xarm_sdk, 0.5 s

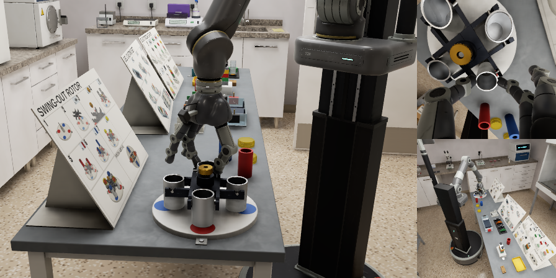R 616 -20 95, 0 0 -100, 7 -100 0, 40, tips 0 -32 175, 30 95 176, 0 31 178, -30 95 176. Base. Camera 1376 660 519, -70 -63 -34, -67 74 2
arm.set_servo_cartesian([616.4, -20.4, 94.8, -180.0, 0.0, 3.8])
arm.set_gripper_position(224)
arm.move_thumb(0.0, -32.4, 175.2)
arm.move_index(30.3, 94.8, 176.5)
arm.move_middle(0.0, 31.1, 177.5)
arm.move_ring(-30.3, 94.7, 176.2)
base.move(0.0, 0.0, 0.0)

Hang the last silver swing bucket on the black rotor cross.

arm.set_servo_cartesian([616.3, -20.5, 94.1, -180.0, 0.0, 3.7])
arm.set_gripper_position(276)
arm.move_thumb(0.0, -37.7, 175.5)
arm.move_index(30.3, 94.4, 176.7)
arm.move_middle(0.0, 34.3, 177.6)
arm.move_ring(-30.3, 94.3, 176.3)
base.move(0.1, 0.0, 0.0)
